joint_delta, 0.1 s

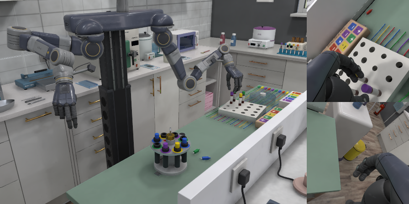R joints 106 101 -94 118 72 -52 46, 379 -439 246, 0 0 -100, 92 -39 0, 45, tips 15 17 124, 24 77 125, 7 77 126, -10 40 66, -21 39 60. L joints 57 31 20 89 28 -110 -69, 313 549 128, 0 0 -100, -100 9 0, 30, tips 15 -24 125, 24 -69 125, 6 -69 126, -10 -40 66, -21 -40 59. Torso joints 703. Base. Camera 1278 -729 677, -75 54 -38, 59 80 -2

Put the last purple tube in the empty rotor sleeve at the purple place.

R500500500500500500500501t500500500m500500500r500500500l500500500 L499482501488501526485489t500493500i500505500m500506500r500500500l500500500 B500500500
